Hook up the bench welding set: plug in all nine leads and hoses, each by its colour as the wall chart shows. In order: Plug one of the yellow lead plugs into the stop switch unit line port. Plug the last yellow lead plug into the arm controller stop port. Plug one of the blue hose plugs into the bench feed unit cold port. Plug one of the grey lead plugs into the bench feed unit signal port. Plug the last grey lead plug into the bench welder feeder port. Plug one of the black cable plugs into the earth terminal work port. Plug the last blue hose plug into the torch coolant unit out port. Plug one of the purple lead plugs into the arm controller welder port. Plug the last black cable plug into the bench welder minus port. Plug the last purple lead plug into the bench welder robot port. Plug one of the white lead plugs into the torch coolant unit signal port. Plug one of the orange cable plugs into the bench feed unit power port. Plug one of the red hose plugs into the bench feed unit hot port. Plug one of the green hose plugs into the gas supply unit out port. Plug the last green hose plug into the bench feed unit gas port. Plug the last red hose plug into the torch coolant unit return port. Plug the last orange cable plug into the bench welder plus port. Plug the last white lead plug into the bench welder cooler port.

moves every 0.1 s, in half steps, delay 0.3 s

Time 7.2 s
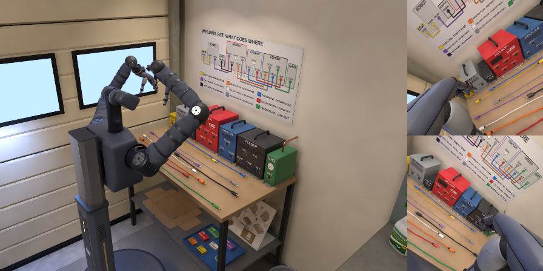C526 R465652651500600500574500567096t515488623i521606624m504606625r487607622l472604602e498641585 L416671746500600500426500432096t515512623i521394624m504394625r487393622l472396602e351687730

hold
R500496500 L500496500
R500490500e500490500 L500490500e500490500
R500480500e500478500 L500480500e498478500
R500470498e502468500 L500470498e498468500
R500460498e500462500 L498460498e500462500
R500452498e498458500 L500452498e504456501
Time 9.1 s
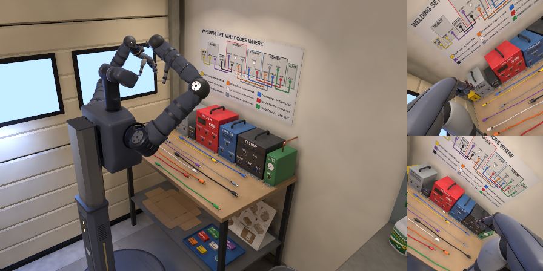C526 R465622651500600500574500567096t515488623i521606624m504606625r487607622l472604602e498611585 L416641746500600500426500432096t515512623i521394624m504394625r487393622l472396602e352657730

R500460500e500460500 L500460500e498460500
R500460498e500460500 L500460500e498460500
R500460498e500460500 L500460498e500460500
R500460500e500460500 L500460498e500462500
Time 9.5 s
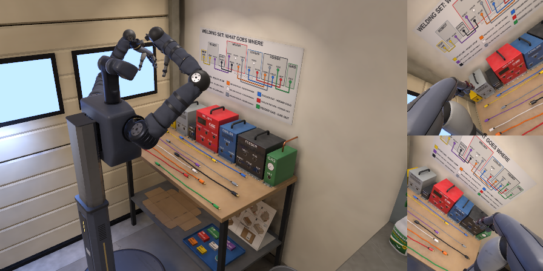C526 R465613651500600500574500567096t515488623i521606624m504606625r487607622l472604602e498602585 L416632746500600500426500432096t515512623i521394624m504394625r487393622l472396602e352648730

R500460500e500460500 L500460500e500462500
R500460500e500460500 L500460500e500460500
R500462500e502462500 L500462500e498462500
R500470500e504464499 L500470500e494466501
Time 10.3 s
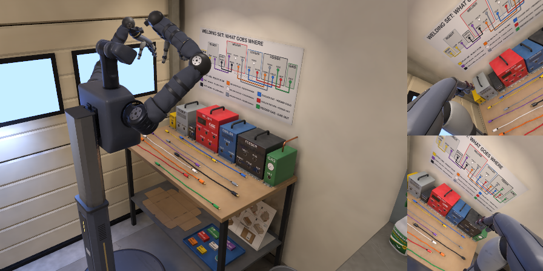C526 R465598651500600500574500567096t515488623i521606624m504606625r487607622l472604602e498587585 L416617746500600500426500432096t515512623i521394624m504394625r487393622l472396602e351633730

hold
hold
hold
hold
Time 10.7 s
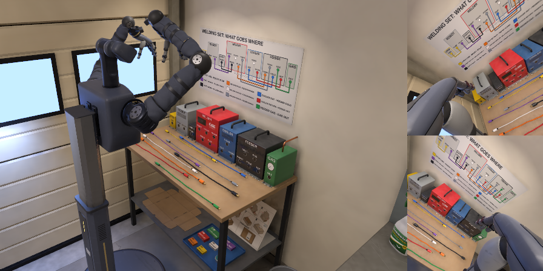C526 R465597651500600500574500567096t515488623i521606624m504606625r487607622l472604602e498586585 L416616747500600500426500432096t515512623i521394624m504394625r487393622l472396602e351632730

Li501500500m501500500r500516501l500505502
Li502500500r500543492l502529507
Li502500500m502500500r502561465l506557491
Lr503546448l507557463
Ll504530455
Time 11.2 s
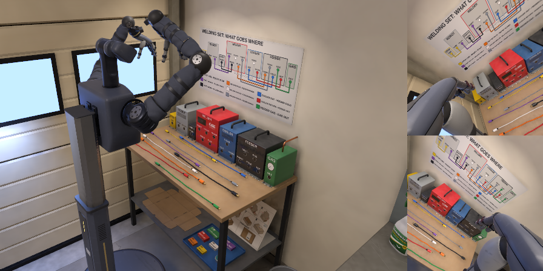C526 R465597651500600500574500567096t515488623i521606624m504606625r487607622l472604602e498586585 L416616746500600500426500432096t515512623i522395624m505394625r487415621l472407607e351632730

Lr501503482l500506469
Ll500500491
Lr500499496l501500496
hold
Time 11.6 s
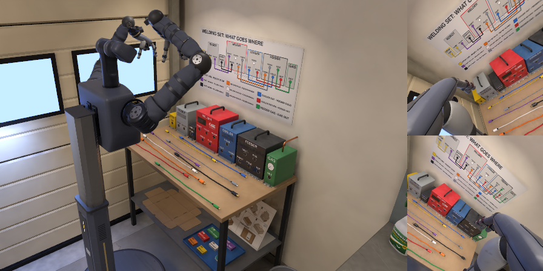C526 R465597651500600500574500567096t515488623i521606624m504606625r487607622l472604602e498586585 L416616746500600500426500432096t515512623i523394624m506394625r490461571l478462567e351632730

Ri501500500m501500500r500484501l500495502 Lr500500498
Ri502500500r500456492l502471507 Lr500500499
Ri502500500m502500500r502439465l506443491
Rr503455448l507443463
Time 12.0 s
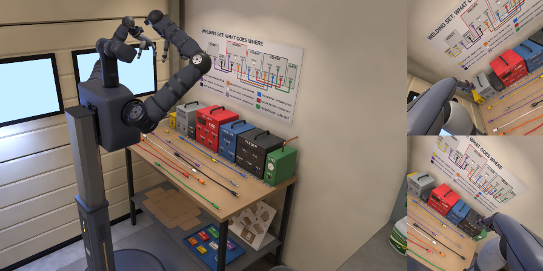C526 R465597651500600500574500567096t515488623i521606624m504606625r487602622l472603603e498586585 L416616746500600500426500432096t515512623i523394624m506394625r490460567l479461560e351632730

Rl504470455
Rl500494469
Rl500500491
Rr500500496l501500496
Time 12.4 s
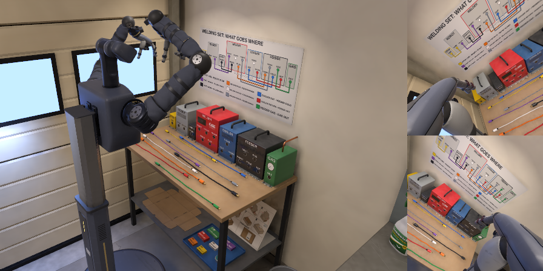C526 R465597651500600500574500567096t515488623i523606624m506606625r490540573l479538572e498586585 L416616746500600500426500432096t515512623i523394624m506394625r490460566l479461560e351632730

R498500502
R497500503500498502500r500500498
R494502507501494504500r500500499
R489506512503492507500
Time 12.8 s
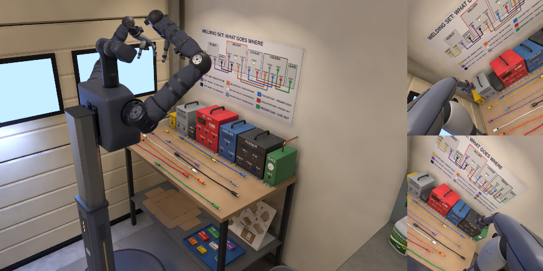C526 R464597651500600500574500568096t515488623i523606624m506606625r490540567l479539560e498586585 L416616746500600500426500432096t515512623i523394624m506394625r490460566l479461560e351632730

R486508515502490511500
R481508520501486513500
R476510523502482517500
R471510526506480520500e511518513
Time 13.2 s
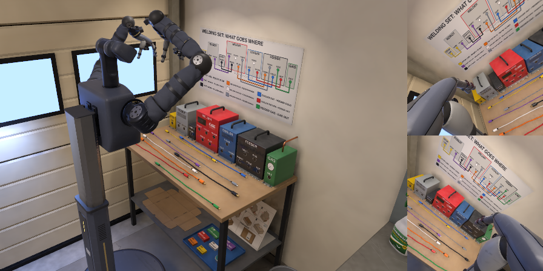C526 R462598654495600501570503572096t515488623i523606624m506606625r490540566l479539560e499588587 L416616746500600500426500432096t515512623i523394624m506394625r490460566l479461560e351632730

R467510529507480522500e511518513
R463508528506478526500
R460504530508474528500
R456500531509474531500
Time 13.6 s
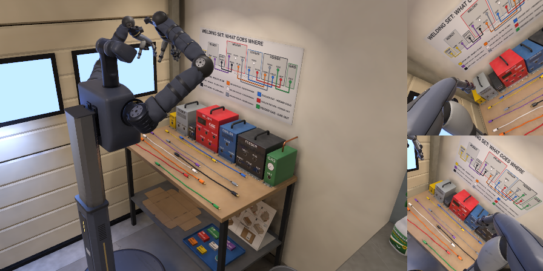C526 R456600659483598502559509580096t515488623i523606624m506606625r490540566l479539560e501590590 L416616747500600500426500432096t515512623i523394624m506394625r490460566l479461560e351632730

R454496532512474536500e515536522
R452490532513472540500e515540522
R452480530514472544500e515546526
R454472529517474549500e516552528
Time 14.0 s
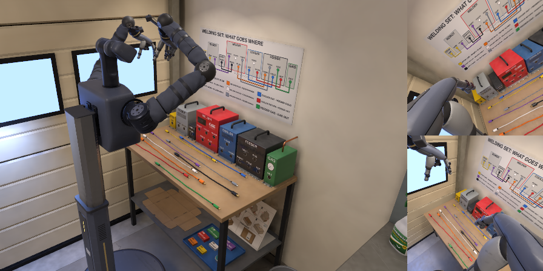C526 R445600667458591503537515592096t515488623i523606624m506606625r490540566l479539560e504599596 L416616747500600500426500432096t515512623i523394624m506394625r490460566l479461560e351632730

R461464528519476552500e517556526
R469456526520476556500e514562528
R480450524521480562500e512570529
R497450524518486564500e513580525
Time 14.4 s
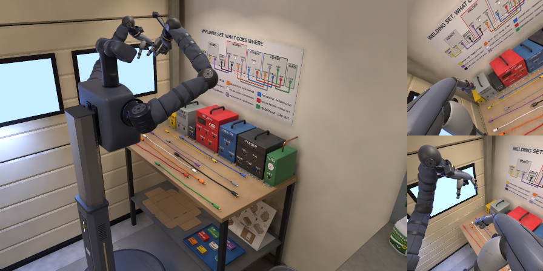C526 R435595673432573501515512598096t515488623i523606624m506606625r490540566l479539560e507606601 L416616746500600500426500432096t515512623i523394624m506394625r490460566l479461560e351632730

R515464524515492561500
R526486522506496555500
R531508517497500551500e506594512
R532522512491500547500e500604508 Le502504500
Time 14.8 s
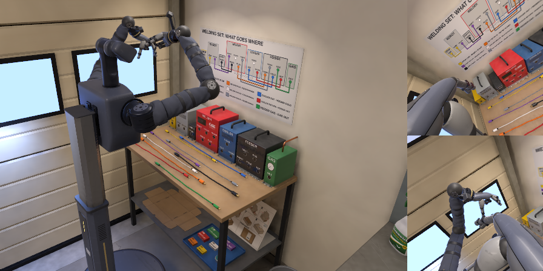C526 R431582679405531499498499600096t515488623i523606624m506606625r490540566l479539560e510626608 L416616747500600500426500432096t515512623i523394624m506394625r490460566l479461560e351632730

R533524501482498551500e498606502
R530512486468494560500e492598498
R525498473459488564500e491582494
R519488463455482562500e492562492
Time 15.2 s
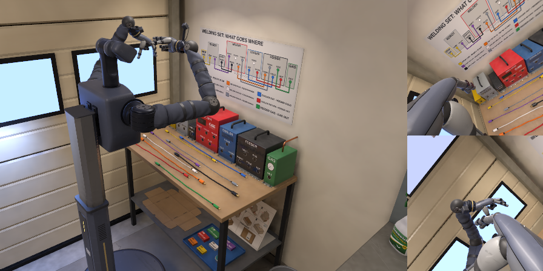C526 R437583682400498498498503600096t515488623i523606624m506606625r490540566l479539560e510642610 L416616747500600500426500432096t515512623i523394624m506394625r490460566l479461560e351632730

R518484459454476557500e492552490
R520484459453472555500e489548493
R521486462451470554500e487546495
R523490462451468554500e488546491
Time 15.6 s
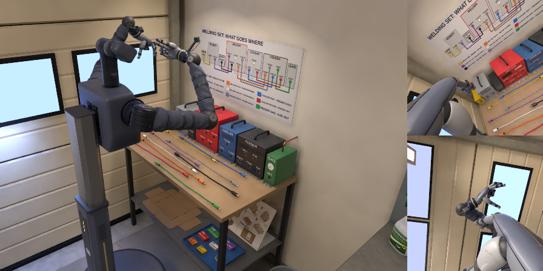C526 R444580674415447496476532592096t515488623i523606624m506606625r490540566l479539560e509662608 L416616746500600500426500432096t515512623i523394624m506394625r490460566l479461560e351632730

R523494460451466552500e486546489
R526498459451464550500e484546488
R524500458454460549500e482546488
R522504458454458549500e483546486
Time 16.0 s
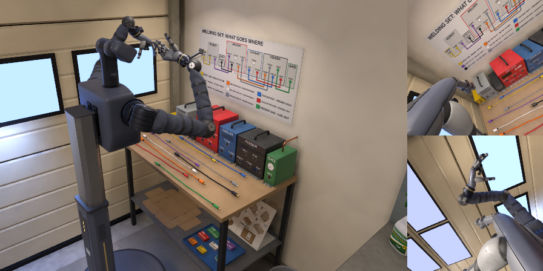C526 R449577667440420504445545570096t515488623i523606624m506606625r490540566l479539560e507670606 L416616747500600500426500432096t515512623i523394624m506394625r490460566l479461560e351632730

R522508458452456547500e481546485
R520510457453454545500e479546483
R518512457455454543500e477544482
R515514454458452542500e477544482
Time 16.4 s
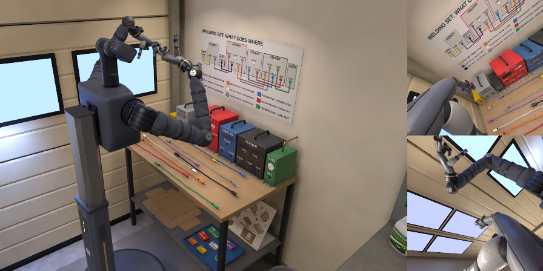C526 R456577657472407525410535527096t515488623i523606624m506606625r490540566l479539560e503682602 L416616746500600500426500432096t515512623i523394624m506394625r490460566l479461560e351632730

R511516451458450542500e477542482
R507518452459448538500e476540480
R505518452461448536500e474538480
R503518449463446537500e472538479
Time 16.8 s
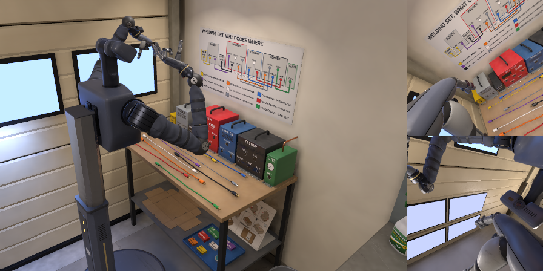C526 R460580649487412546401509489096t515488623i523606624m506606625r490540566l479539560e500689598 L416616746500600500426500432096t515512623i523394624m506394625r490460566l479461560e351632730

R503520449463444535500e470540477
R503522451462442539500e465542473
R515528462462440551500e453552465
R536540496464448566500e439560453
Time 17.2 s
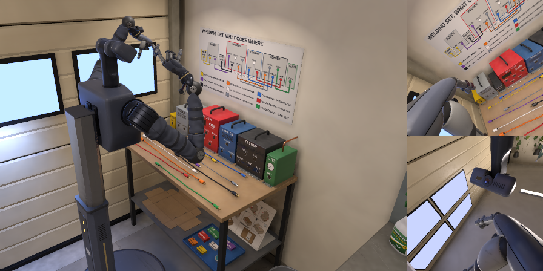C526 R461586638485428568419469450096t515488623i523606624m506606625r490540566l479539560e493700592 L416616746500600500426500432096t515512623i523394624m506394625r490460566l479461560e351632730

R558558542466468574500e426562446
R569584582464490576500e420556445
R565614601457504572500e418548444
R550642606445508568500
